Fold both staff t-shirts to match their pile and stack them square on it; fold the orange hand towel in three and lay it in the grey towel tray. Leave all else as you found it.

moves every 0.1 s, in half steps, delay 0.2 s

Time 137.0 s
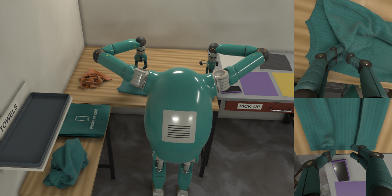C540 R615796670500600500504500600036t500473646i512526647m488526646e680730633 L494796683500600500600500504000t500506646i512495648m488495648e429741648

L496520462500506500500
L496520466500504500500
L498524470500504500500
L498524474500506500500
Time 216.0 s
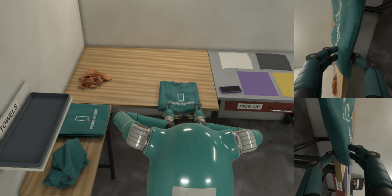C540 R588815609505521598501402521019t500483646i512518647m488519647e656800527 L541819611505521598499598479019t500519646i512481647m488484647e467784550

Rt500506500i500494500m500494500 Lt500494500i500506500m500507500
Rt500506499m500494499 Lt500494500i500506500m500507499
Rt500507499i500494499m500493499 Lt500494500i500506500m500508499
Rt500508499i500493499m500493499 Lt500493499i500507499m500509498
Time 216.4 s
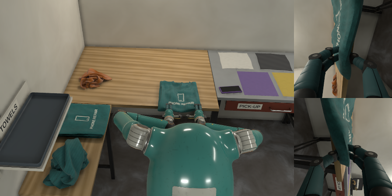C540 R588815609505521598501402521008t500488647i512513647m488514648e656800527 L541818611505521598499598479007t500512646i512487647m488489648e467784550

Rt500502499m500493499 Lt500498499i500508499
Ri500493499m500497499 Li500508499m500504498
Rt500510496i500494497m500493497 Li500509499
Rt500520491i500488494m500486494 Li500509498
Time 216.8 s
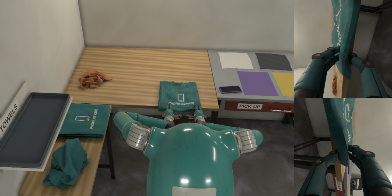C540 R588815609505521598501402521007t500488647i512511648m488512648e656800527 L541818611505521598499598479005t500513647i512490648m488491649e467784550

Rt500529485i500481490m500479490 Lt500491496i500507496m500509496
Rt500530483i500479490m500477489 Lt500481491i500514492m500516493
Rt500529483i500479490 Lt500473486i500520489m500523489
Lt500472484i500523488m500524488
hold
Rm500478489
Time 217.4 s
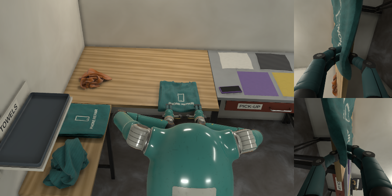C540 R588815609505521598501402521004t500490647i512511647m488511647e656800527 L541818611505521598499598479003t500512646i512492648m488492648e467784550

hold
R500492500 L500492500e501490506
R499480502 L501480503
R501468503 L501468503t500473485
R501464503e506480513 L501460503
R499460504498500499500 L501456503497500501500
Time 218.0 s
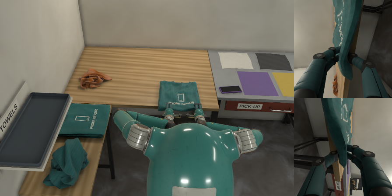C540 R588811609505521598502402521004t500490647i512511647m488511647e656799528 L541814612505521598499598479002t500512646i512492648m488492648e466782551

R501456506496500499500 L501454506
R502452508493500500500 L500450507493500500500e495464511
R501452510490500501500 L502452508488500500500e496458514
R501454510488500500500 L501452510487500501500e497460512
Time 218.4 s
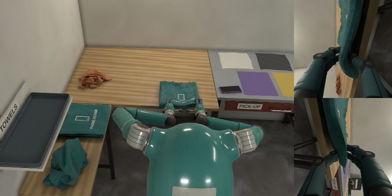C540 R588802610505524597501403524004t500490647i512511647m488511647e657794532 L541805613505524597499597476002t500512646i512492648m488492648e465776553

R499458509488500500500 L501458510489500502500e496462509
R501460510490500501500 L501460510490500501500e498468506
R501466510490500501500 L501466510490500501500e498474506
R501478506 L501478506e499484504
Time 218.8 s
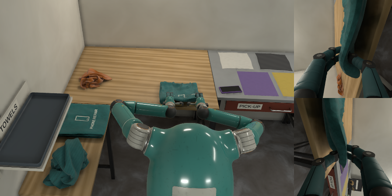C540 R588792613505532594502405532004t500490647i512511647m488511647e656787536 L542795615505533594498594467002t500512646i512492648m488492648e464768555

hold
hold
L500500500
hold
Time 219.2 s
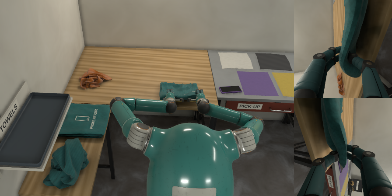C540 R588790613505534594502406534004t500490647i512511647m488511647e656785538 L542793615505534594498594466002t500512646i512492648m488492648e464766556

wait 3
R500488507497500501500 L500488507498500499500
R500476514 L501474513496500499500
R501466517496500499500 L499466516494500501500
R502466516494500501500 L499466516494500501500
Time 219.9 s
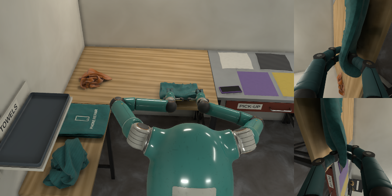C540 R588788615505535594502406535004t500490647i512511647m488511647e656784539 L542790617505536593498593464002t500512646i512492648m488492648e464764556

R502462518494500501500 L501464517496500499500
R502462518494500498500e496468517 L502462518496500499500e504470505
R502458518494500498500e495464518 L502458518494500501500e504466505
R502456518494500501500e493468517 L501454517494500501500e504466505
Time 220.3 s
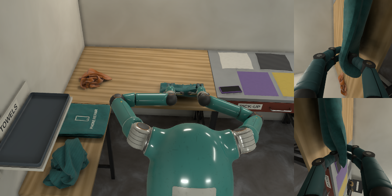C540 R589780618505539592502408539004t500490647i512511647m488511647e655778542 L542783620505539592498592461002t500512646i512492648m488492648e465759557

R502456518494500501500e492470516 L501454517493500500500
R502452518493500500500 L501452517493500500500
R502450518493500500500 L502448516493500500500
R501448517493500500500 L502448516493500500500
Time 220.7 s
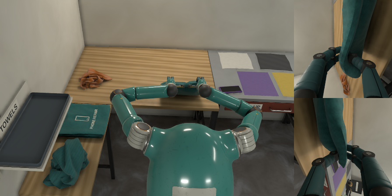C540 R589771622505544590502410544004t500490647i512511647m488511647e653771546 L542773624505544590498590456002t500512646i512492648m488492648e466752558

R502446516494500501500 L502446516
R505444515 L502446516497500501500
R505444515497500501500 L503442514497500501500
R505440515 L504440512497500501500e515462503
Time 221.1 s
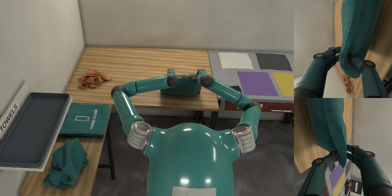C540 R589759626504547588503412547004t500490647i512511647m488510647e650765549 L543762628505547588497588453002t500512646i512492648m488492648e468746559

R503440514498500499500 L504440512e512460500
R504440512m500479490 L504440512498500499500
R505440511498500499500 L505440511
R504440508e490456508 L506440506497500501500
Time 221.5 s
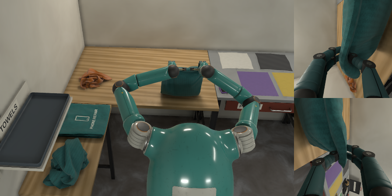C540 R590747628504549587502413549004t500490647i512511647m488510647e647757552 L543749630505549587497587452002t500512646i512492648m488492648e471738559

R505442503 L505442503
R510442499500502500500 L506442499
R513442494 L512442493
R515442488502500501500 L516442487503500499500
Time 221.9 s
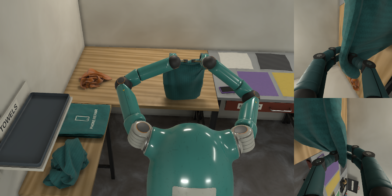C540 R592734629505549587503413549004t500490647i512511647m488510647e645748553 L545737631505550587497587450002t500512646i512492648m488492648e474732560

R517446482503500499500 L518446480e518466498
R520448477503500499500e508480496 L518448476503498499500e519466496
R521454475503500499500e514476493 L519454474504498501500e518470498
R522468474 L522468474
